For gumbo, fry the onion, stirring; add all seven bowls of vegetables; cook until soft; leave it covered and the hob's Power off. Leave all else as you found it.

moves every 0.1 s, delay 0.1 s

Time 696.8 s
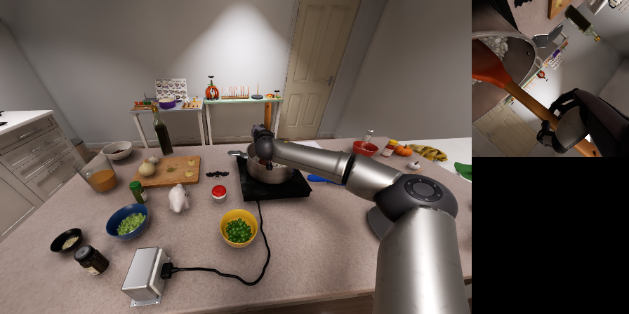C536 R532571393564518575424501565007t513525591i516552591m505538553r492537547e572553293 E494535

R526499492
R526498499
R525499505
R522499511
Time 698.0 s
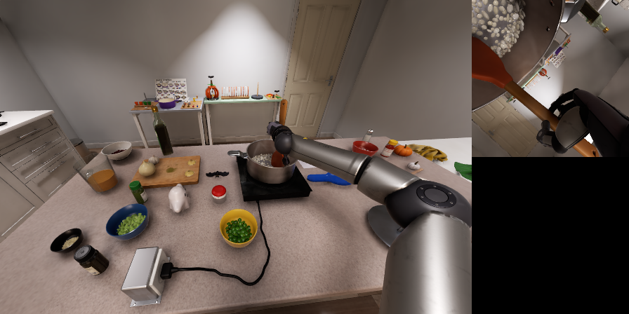C536 R547571401564518574424501565007t514525591i516552591m505538553r492537547e576555290 E494535

R488499508
R486498505
R485498502
R484499499
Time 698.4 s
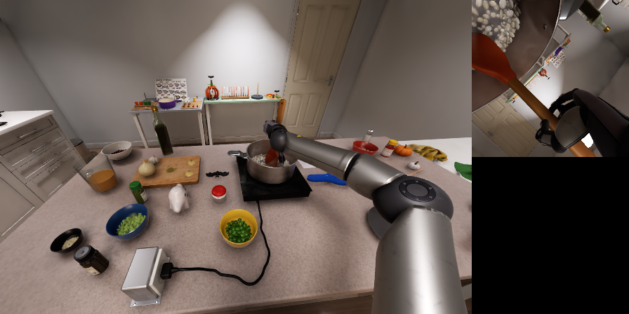C536 R543571404564518574424501565007t516525591i516551591m505538553r492537547e572555293 E494535

R484499496e495502504
R484499493
R484499490
R486498487
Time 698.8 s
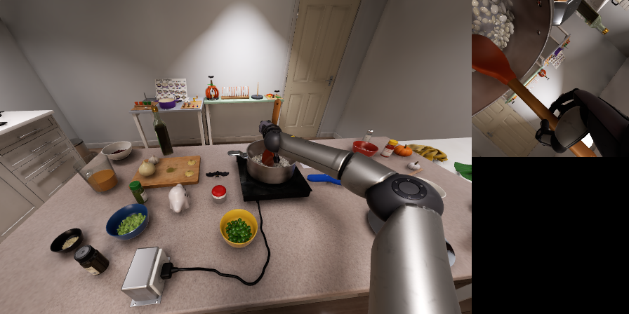C536 R539572404564518574424501565007t516525591i516551591m505538553r492537547e570555294 E494535

R487498484
R490498481
R493499480
R498499479
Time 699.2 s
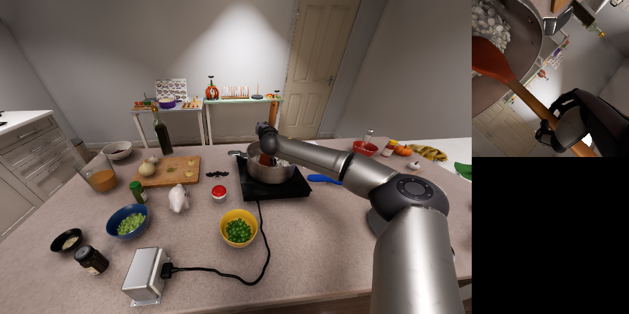C536 R535571399564518574424501565007t516525591i515551591m505538553r492537547e571554294 E494535

R502499479
R508498480
R512499481
R518499485
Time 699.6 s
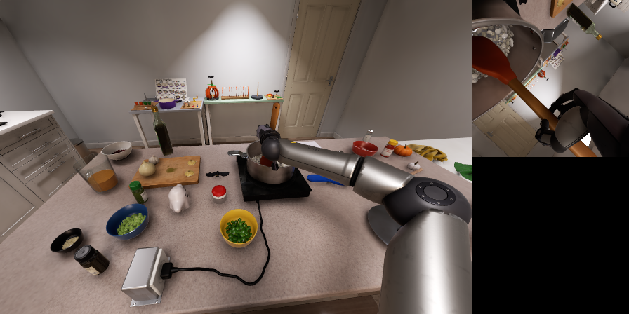C536 R536571393564518575424501565007t516525591i515551591m505538553r492537547e575553291 E494535

R522499490
R526499497
R528498503
R528498511
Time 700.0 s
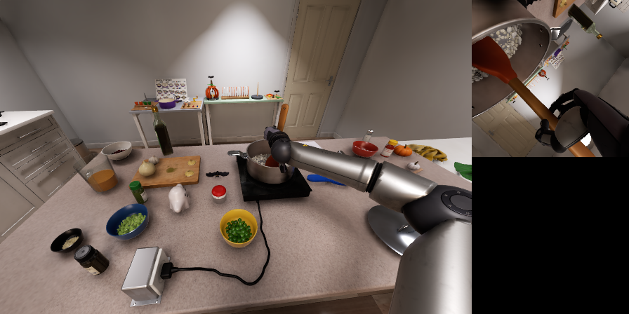C536 R543571390564518574424501565007t516525591i515551591m505538553r492537547e581554287 E494535

R527498518
R523499526
R519499531
R511499535e482506517
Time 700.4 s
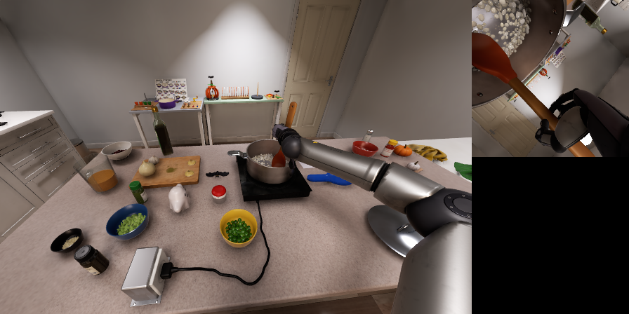C536 R552571396564518574424501565007t516525591i515551591m505538553r492537547e582555286 E494535

R503499537
R493499537
R483499535
R473499529
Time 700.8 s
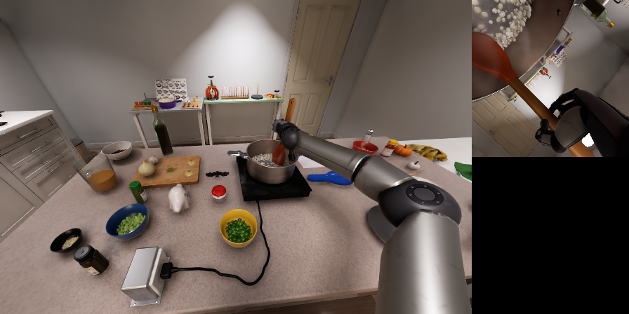C536 R553571408564518574424501565007t516525591i515551591m505538553r492537547e575556292 E494535

R465498522
R459498510
R454498499
R454498486
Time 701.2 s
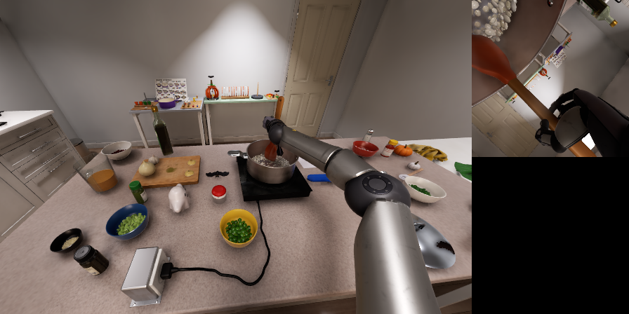C536 R543571415564518574424501565007t516525591i515551591m505538553r492537547e563557298 E494535

R455499476
R461498466e506492495
R468499459
R478499454
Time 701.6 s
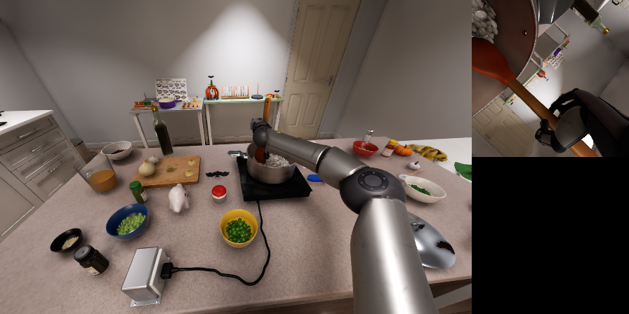C536 R530571408564518574424501565007t516525591i515551591m505538553r492537547e560555299 E494535

R487498452
R498498452
R508498454
R519499459
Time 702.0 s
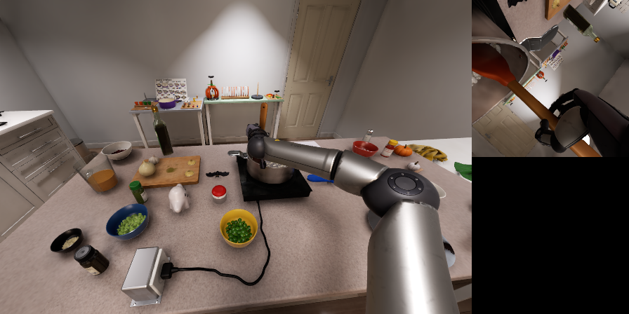C536 R526571394564517575424500565007t517525591i515551591m505538553r492537547e567552295 E494535

R527499466
R535499476
R540499486e534510477
R544499497
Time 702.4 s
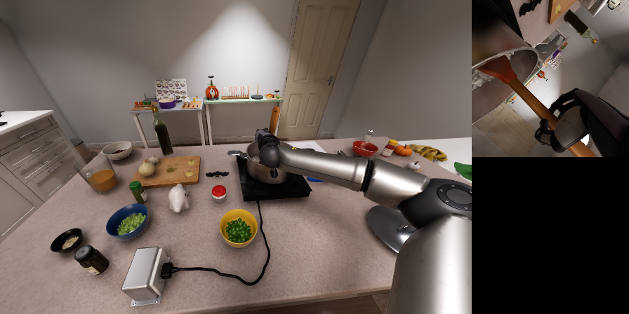C536 R535571384564517575424500565007t517525591i515551591m505538553r492537547e578551288 E494535

R545499508t500523486
R543499519
R539499528
R531499536
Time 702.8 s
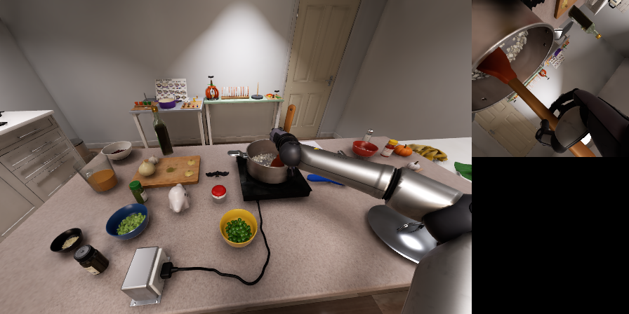C536 R549571387564518574424501565007t515525591i515552591m505538553r492537547e585554283 E494535

R522499542
R510499544
R500499543
R489499538
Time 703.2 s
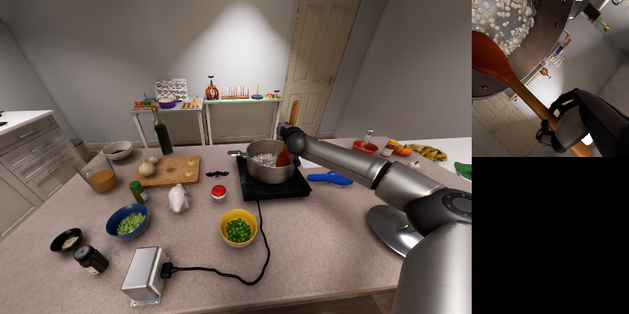C536 R556571400565518574424501565007t515525591i515552591m505538553r492537547e582555286 E494535

R479499533
R471498524
R466498515
R463499505
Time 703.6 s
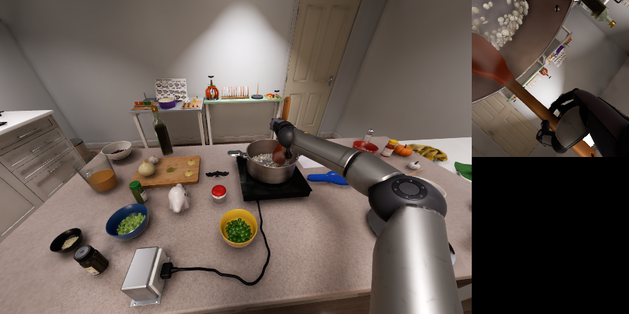C536 R550571410565518574424501565007t514525591i516552592m505538553r492537547e571555294 E494535

R464498496
R466499488e493499503
R469498482
R474499476
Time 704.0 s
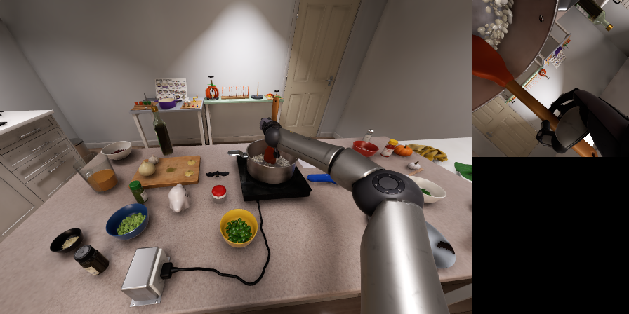C536 R541571410564518574424501565007t514525591i516552592m505538553r492537547e565554297 E494535

R479498473
R486498471
R492498472
R497499479
